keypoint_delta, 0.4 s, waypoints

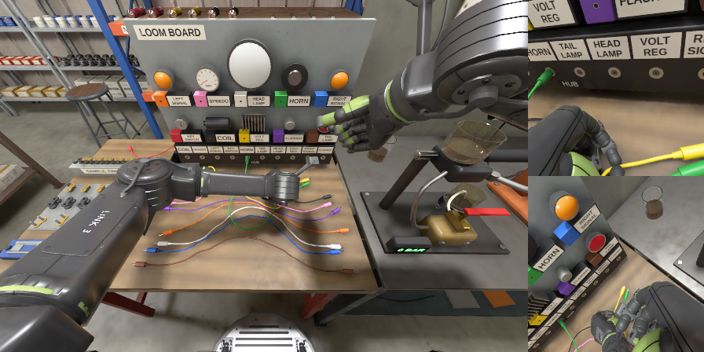R 112 212 318, -74 57 35, 66 56 50, 11, tips 18 28 106, 17 65 107, 6 44 74, -10 40 66, -21 39 60. L 71 534 434, 34 92 22, 55 -1 -83, 0, tips 18 -36 106, 20 -50 108, 7 -45 65, -10 -42 57, -21 -41 52. Base. Head 0 47. Camera 529, 0 73 68, 100 0 0

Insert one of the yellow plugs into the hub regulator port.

R499499499498498497504503502t500500500i500500500m500500500r500500500l500500501 L499501499526499462474500540t497531515i495457514m500501509r500501508l501502506 B500500500 E501500
